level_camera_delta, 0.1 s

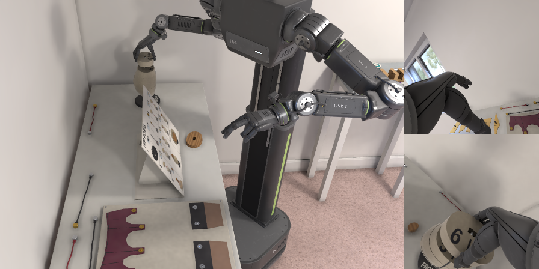R -245 877 1749, 1 100 -7, -98 0 -19, 77, tips 12 -5 104, 18 85 105, 3 82 106, -11 81 103, -24 81 90. L 120 661 865, -60 79 -11, 67 57 47, 81, tips 13 10 103, 20 -89 104, 5 -89 105, -8 -33 56, -18 -33 50. Base. Camera 1124, 2 60 80, 100 -4 0

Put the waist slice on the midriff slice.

R500504500500499500485t499525502i499485503m501488500r500495500l500500500 L500500500500500500500t500500500i500500500m500500500r500500499l500500500 B500500500
